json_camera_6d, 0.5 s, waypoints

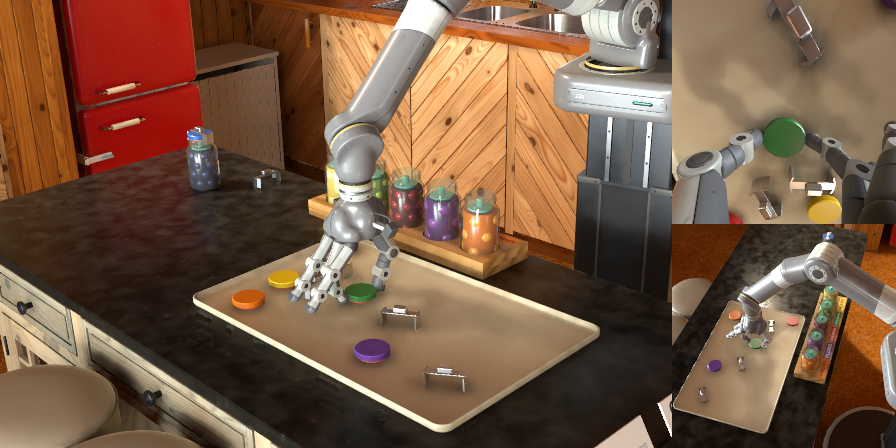R 44 112 1793, 5 92 38, -82 25 -51, 56, tips 0 -41 176, 30 124 157, 0 38 178, -30 121 161. Base. Camera 816, -5 -92 -38
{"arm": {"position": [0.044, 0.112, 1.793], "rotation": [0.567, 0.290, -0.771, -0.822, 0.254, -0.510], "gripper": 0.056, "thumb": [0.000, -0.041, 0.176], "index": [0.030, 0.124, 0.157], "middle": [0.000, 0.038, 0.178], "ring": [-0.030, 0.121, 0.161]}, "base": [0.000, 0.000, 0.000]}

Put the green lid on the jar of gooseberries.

{"arm": {"position": [0.043, 0.091, 1.786], "rotation": [0.567, 0.290, -0.771, -0.822, 0.254, -0.510], "gripper": 0.038, "thumb": [0.000, -0.026, 0.173], "index": [0.030, 0.110, 0.169], "middle": [0.000, 0.017, 0.173], "ring": [-0.030, 0.110, 0.169]}, "base": [0.000, 0.000, 0.000]}
